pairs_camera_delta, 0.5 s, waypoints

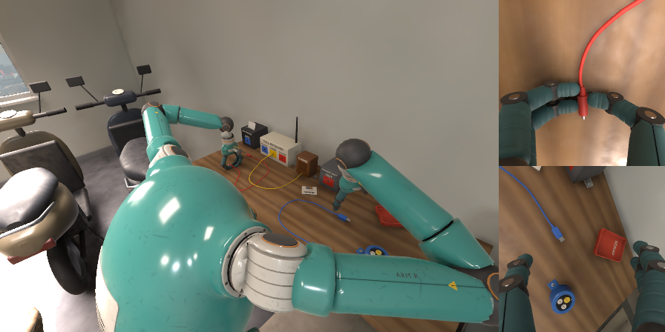R 328 87 684, 41 48 77, 84 -53 -12, 126, tips 0 -75 146, 12 74 147, -12 74 147. L -83 9 1141, 10 83 55, -75 42 -50, 9, tips 0 15 129, 12 -11 130, -12 -11 130. Base. Camera 622, -8 -83 -55

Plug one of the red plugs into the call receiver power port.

R: position x=+0 y=+0 z=+0 | L: position x=+0 y=+1 z=+1 rotation rx=+0.0 ry=+0.0 rz=+0.1 grip=-9 thumb thumb_x=+0 thumb_y=-14 thumb_z=-8 index index_x=+0 index_y=+13 index_z=-6 middle middle_x=+0 middle_y=+12 middle_z=-6
